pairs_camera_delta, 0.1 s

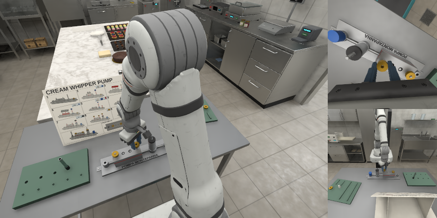R -127 161 724, 0 73 69, -58 56 -59, 27. Base. Camera 715, 0 -73 -68

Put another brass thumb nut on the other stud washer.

position x=+0 y=+2 z=+2 grip=-6 | base forward=+0 left=+0 turn_left=+0.0
